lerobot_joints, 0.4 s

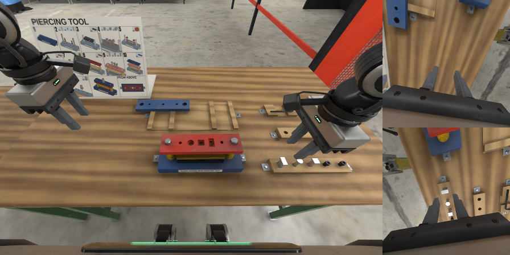R joints 124 75 -123 138 -85 83 -30, 294 -263 976, 0 1 -100, 100 1 0, 33. L joints 116 71 -109 122 -80 90 -40, 358 291 1012, 0 0 -100, -100 -1 0, 38. Torso joints 418. Base. Head 0 52. Camera 115 0 1284, 62 0 -79, 0 -100 0
{"right_j1.pos": 123.9, "right_j2.pos": 74.8, "right_j3.pos": -123.4, "right_j4.pos": 138.1, "right_j5.pos": -84.5, "right_j6.pos": 82.7, "right_j7.pos": -30.3, "right_grip.pos": 30, "left_j1.pos": 115.8, "left_j2.pos": 71.1, "left_j3.pos": -109.1, "left_j4.pos": 121.7, "left_j5.pos": -80.0, "left_j6.pos": 90.2, "left_j7.pos": -40.3, "left_grip.pos": 35, "t1.pos": 418.1, "forward.pos": 0.0, "left.pos": 0.0, "turn_left.pos": 0.0, "pan.pos": 0.1, "tilt.pos": 52.0}

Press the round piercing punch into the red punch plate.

{"right_j1.pos": 120.8, "right_j2.pos": 85.5, "right_j3.pos": -126.2, "right_j4.pos": 136.2, "right_j5.pos": -92.4, "right_j6.pos": 84.2, "right_j7.pos": -40.5, "right_grip.pos": 30, "left_j1.pos": 115.8, "left_j2.pos": 71.1, "left_j3.pos": -109.1, "left_j4.pos": 121.7, "left_j5.pos": -80.0, "left_j6.pos": 90.3, "left_j7.pos": -40.3, "left_grip.pos": 35, "t1.pos": 417.6, "forward.pos": 0.0, "left.pos": 0.0, "turn_left.pos": 0.0, "pan.pos": 0.1, "tilt.pos": 52.0}
